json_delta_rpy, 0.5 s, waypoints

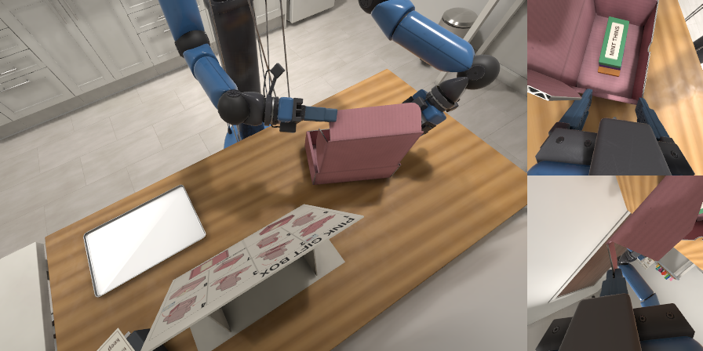R 531 -42 260, 54 84 -11, -54 24 -80, 2. L 576 190 96, -20 -50 -84, -93 38 -1, 78. Base. Camera 811 -344 692, -45 19 -87, 49 87 -6

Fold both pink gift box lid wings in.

{"right": {"position": {"x": 0.4, "y": -1.0, "z": -6.1}, "rotation": {"roll": -0.3, "pitch": 1.3, "yaw": -0.3}, "grip": 0.00}, "left": {"position": {"x": 3.5, "y": -1.0, "z": -1.4}, "rotation": {"roll": 0.1, "pitch": 0.1, "yaw": -1.5}, "grip": 0.73}, "base": {"forward": -0.1, "left": 0.0, "turn_left": 0.0}}
